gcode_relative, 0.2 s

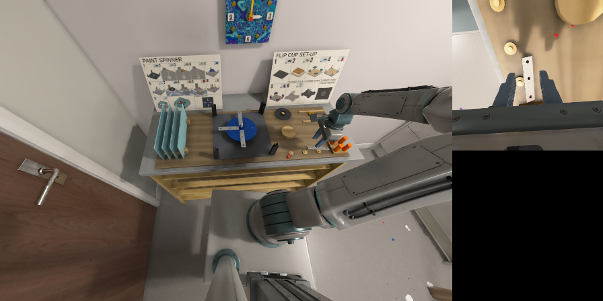R 413 -253 76, 0 1 -100, 100 0 0, 35. Base. Camera -9 153 660, 51 3 -86, 5 -100 0

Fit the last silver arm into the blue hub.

G91 G1 X-1.3 Y-2.9 Z-2.0
